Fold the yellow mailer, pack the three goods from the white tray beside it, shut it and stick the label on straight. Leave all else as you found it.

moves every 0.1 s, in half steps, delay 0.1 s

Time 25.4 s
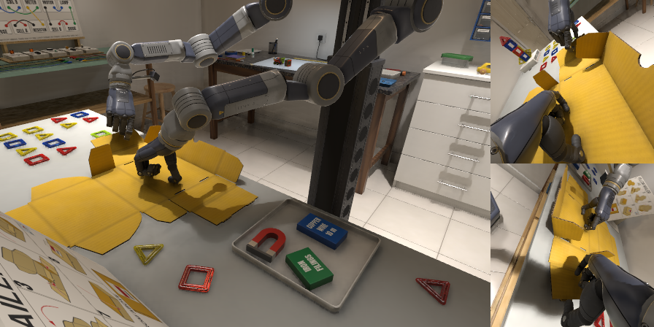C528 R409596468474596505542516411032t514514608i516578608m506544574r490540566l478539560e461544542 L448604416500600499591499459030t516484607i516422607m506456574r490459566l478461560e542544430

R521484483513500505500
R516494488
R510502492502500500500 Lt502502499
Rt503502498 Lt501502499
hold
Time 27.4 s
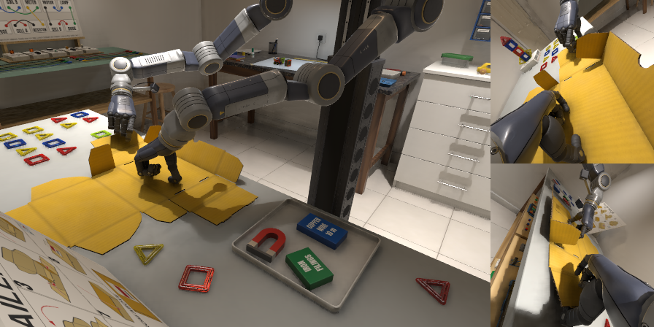C528 R411599466489596473542479412030t516516607i516578608m506544574r490540566l478539560e466550541 L448604416500600499591500459030t516484607i516422607m506456574r490459566l478461560e542544430

R528438477
R529440475500500498500
R533444472
R538450469
R542456466495500497500 Li500503502
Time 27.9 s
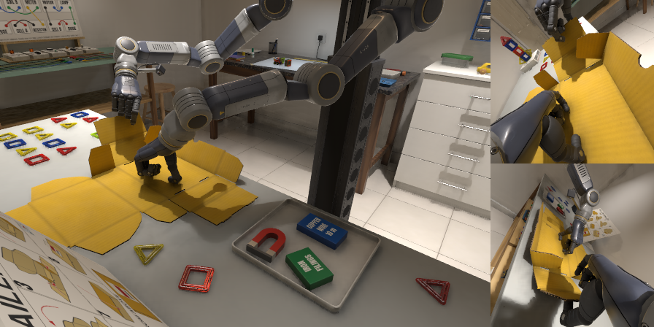C528 R419583459490596472542479412030t516516607i516578608m506544574r490540566l478539560e466550545 L448604416500600499591500459030t516484607i516422607m506456574r490459566l478461560e542544430

R543462464493500495500e504506501
R547468461491500496500e504508499
R548476460489500496500t499500500e509514496 Lt500501499i500504502
R550486460488500494500
R550494458490500494500
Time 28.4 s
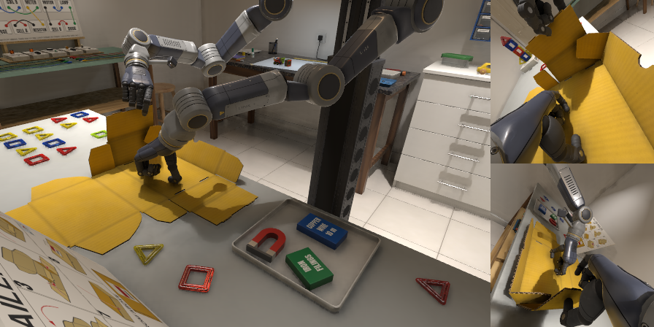C528 R432574448493593465541471414030t516516607i516578608m506544574r490540566l478539560e468553544 L448604416500600499591500459030t516484607i516422607m506456574r490459566l478461560e542544430

R548500460491500496500
R522500481
R479494517502500502500t501501500
R448486542509500504500 Lt500502500
R441482548511500504500e470462513
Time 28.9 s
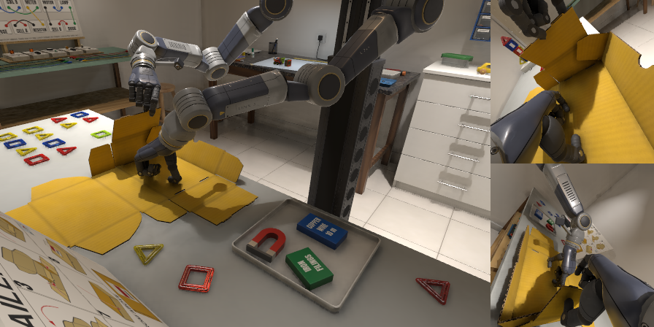C528 R435573445494592462541468414030t515516607i516578608m506544574r490540566l478539560e471556543 L448604416500600499591500459029t516484607i516422608m506456574r490459566l478461560e542544430

R441478546509500504500e470460513 Li500503502
R443478546509500504500e472462510
R459482536507500503500
R481490517t500499500
R497498503502500502500 Li500502502
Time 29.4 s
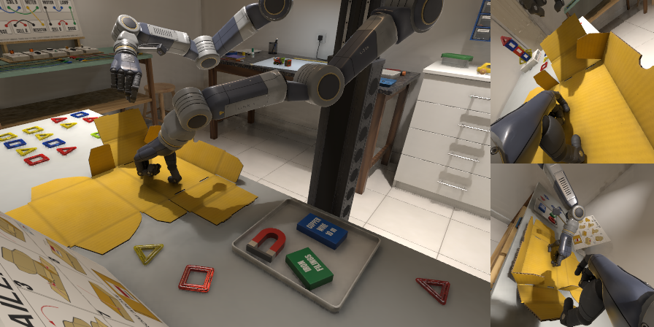C528 R421568457492595469541475413030t516517607i516578608m506544574r490540566l478539560e463546546 L448604416500600499591500459030t516484607i516423608m506456574r490459566l478461560e542545430

Lt500501500
hold
Lt500500499
hold
Rt501499504i500503506m500500504 Li500501501
Rt503492512i501511514m499505522
Rt500482516i503521516m498528544
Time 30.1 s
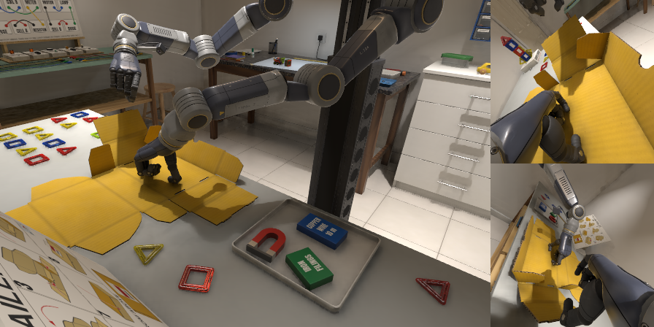C528 R421568457491595470542476412031t516515608i516579609m506544575r490540566l478539560e463546546 L448604416500600499591500459029t516484607i516422608m506456574r490459566l478461560e542545430

Rt497476511i505521510m497551544 Li500502502
Rt499482505i505511504m500556528
Rt500489500i505503501m503534507 Lt500502500
Rt500496499i503503499m503517500
Ri502503499
